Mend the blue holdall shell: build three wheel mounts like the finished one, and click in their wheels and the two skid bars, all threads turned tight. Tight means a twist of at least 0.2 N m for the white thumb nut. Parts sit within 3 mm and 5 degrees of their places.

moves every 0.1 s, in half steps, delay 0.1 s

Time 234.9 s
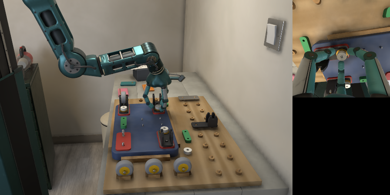C523 R512612486500600500443500418036t500474652i522513653m477513653e438558458

Rt500505500i495497500m505497500
Rt500503499i496498498m505497498
Rt500509496i488493494m514492493
Rt500515493i481489489m520488488
Rt500515492i481489488m520488487
R500500500500508500500t500514493i481489489
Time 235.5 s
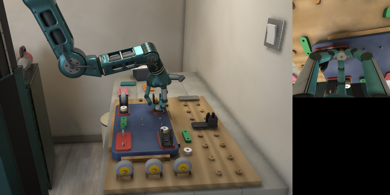C523 R512613486500600500443500418020t500483652i517510652m484509653e438558458

R500500500500524500500t500513493i482490489m519489488
R500500500500538500500t500514493i481489489m521488487
R500500500500548500500t500517491i478487486m525486484
R498500501499550498500t500520489i474485483m528484481
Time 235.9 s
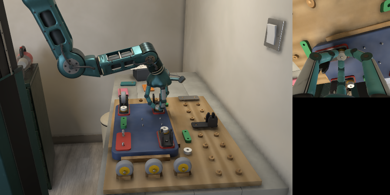C523 R512613486499600500432500427020t500483652i516510652m484509652e436559458

R498500501499548498500i473485482m529483480
R498500501500536500500m528483480
R500500500500520500500m528484481
hold
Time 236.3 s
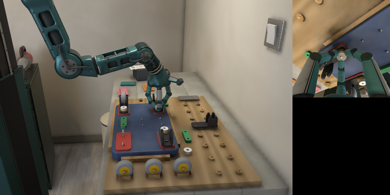C523 R512613486500600500413500451020t500483652i516509652m484509652e433559459

hold
Rt500516491i478488487m523487486
Rt500506497i491495496m509495496
R500498500t500499500i501500500m499500500
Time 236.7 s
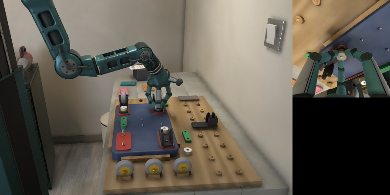C523 R512613486500600500412500453020t500483652i516510652m484509652e433559459

Rt500499500
Rt500499500i501501500m499501500
Rt500498500i501501500m499501500
Rt500495500i504502500m496502500
Rt500493500i506503499m494504499
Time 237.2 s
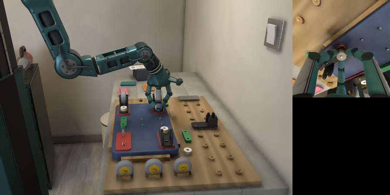C523 R512613486500600500411500454025t500480652i519511652m482511653e433559459

Ri504502500m495503500
hold
hold
R498500501500498500500
R498500501500494500500
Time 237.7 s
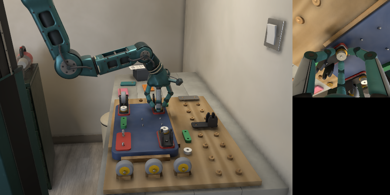C523 R512613486500600500411500454038t500473652i524514652m476514653e433559459

R500500500500482500500
R502500499500468500500
R502500499500456500500
R500500500500450500500
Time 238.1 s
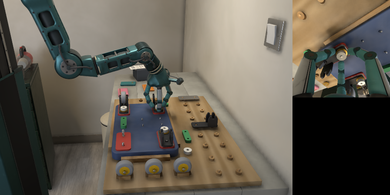C523 R512613486500600499418500443038t500473652i524514652m476514653e434559459

R500500500500454500500
R500500500500462500500
R500500500501478502500
R500498500501492502500
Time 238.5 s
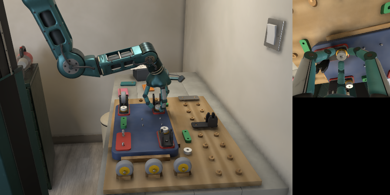C523 R512613486500600499440500420038t500473652i524514652m476514653e437558458

hold
R500500500
Rt500501500i498499500m502499500
Rt500507500i493496500m507496500
Rt500506501i495497500m505497500
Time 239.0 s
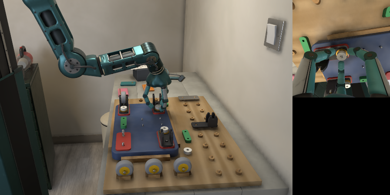C523 R512612486500600500443500418037t500473652i523513652m476514653e438558458

Rt500507498i491495496m510494496
Rt500501500i499499500m502499500
Rt500503500m501499500
Rt500511496i486492494m514492493
Rt500521489i473485483m527484482
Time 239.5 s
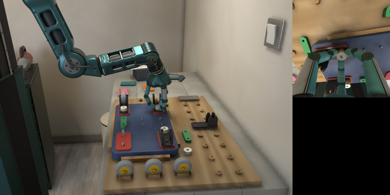C523 R512612486500600500443500418024t500481652i518510652m482510652e438558458

Rt500519490i476486484m525486484
R500500500500514500500i476486484
R500500500500530500500
R500500500500544500500t500519489i474485482m525485483
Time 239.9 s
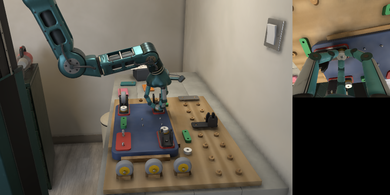C523 R512613486500600500438499422019t500483651i516509652m484509651e437558458

R500500500500550500500t500522487i471483479m528484480
R500500500499550498500t500525485i468482475m531482476
R499500498499544498500
R499500498500528500500i468481475
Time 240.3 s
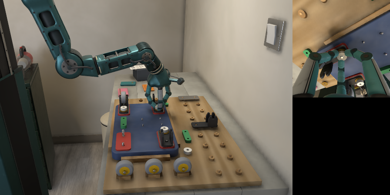C523 R512613486500600499416500446019t500483651i516509651m484509651e434559459

Rm532482475
R498500501500504500500
hold
hold
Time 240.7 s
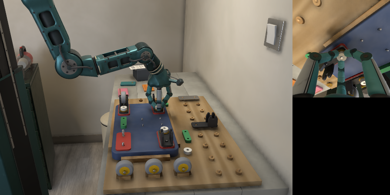C523 R512613486500600500412500453018t500484651i515509651m483510651e434559459

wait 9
Ri469483476
hold
Ri469484476
Ri469484476
Ri469484476
Ri468484476
Ri468484476
Ri468484476
Ri468484476
Ri468484476
Ri468484476
Ri468484476m533481474
Ri468484476
Ri468484476
Ri468485476
Ri468485476
Ri468485476
Ri468485476
Ri468485476
Ri468485476
Ri468485476
Ri468485476
Rt499523486i468485476
Rt499523486i468485476
Rt499523486i468485476
Rt499523486i468486476
Rt499523486i468486476
Rt499523486i468486476
Rt499523486i468486476
Rt499523486i468486476
